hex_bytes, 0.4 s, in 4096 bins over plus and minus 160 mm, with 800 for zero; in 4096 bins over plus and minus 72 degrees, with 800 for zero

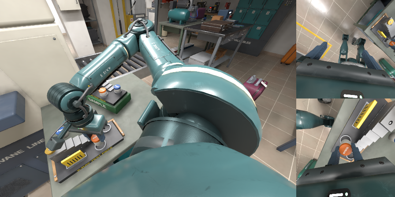R -194 387 195, 0 100 2, -99 0 11, 35. L -325 174 -124, 0 100 0, 42 0 91, 110. Base. Head -65 43. Camera 470, 0 69 73, 100 0 0

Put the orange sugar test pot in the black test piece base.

8258068597FE80781FC1D800800800800800800000800800800800800
